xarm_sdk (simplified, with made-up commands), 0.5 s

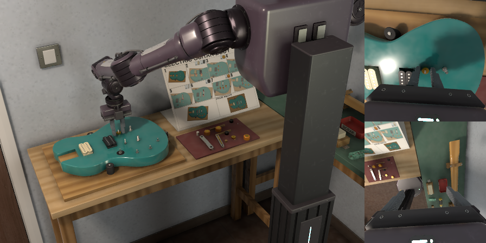R 378 -346 408, 0 0 -100, 0 -100 0, 110. L 513 435 82, 0 0 -100, 7 -100 0, 26. Base. Camera -990 733 1045, 80 -30 -52, -37 -93 -3
right.set_servo_cartesian([377.6, -345.8, 408.5, -180.0, 0.1, 0.0])
right.set_gripper_position(850)
left.set_servo_cartesian([512.6, 435.5, 81.9, -179.9, 0.0, 3.7])
left.set_gripper_position(203)
base.move(0.0, 0.0, 0.0)

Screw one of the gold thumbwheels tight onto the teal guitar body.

right.set_servo_cartesian([377.5, -345.8, 408.5, -180.0, 0.0, 0.0])
left.set_servo_cartesian([513.0, 435.6, 81.8, -179.9, -0.1, 5.3])
left.set_gripper_position(2)
